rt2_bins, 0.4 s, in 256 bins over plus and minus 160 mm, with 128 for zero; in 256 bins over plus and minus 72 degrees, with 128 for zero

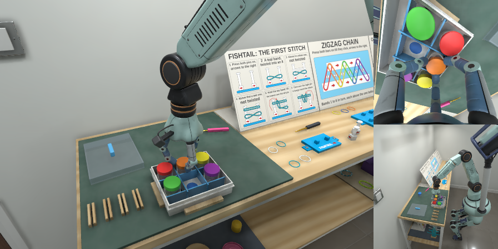R 380 158 57, 1 0 -100, 100 -1 1, 37, tips 0 -26 146, 23 13 146, -23 13 146. Base. Camera -40 334 440, 79 -35 -51, -41 -91 0

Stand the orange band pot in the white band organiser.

0 128 128 128 128 128 128 176 128 119 130 139 134 131 117 135 131 128 128 128
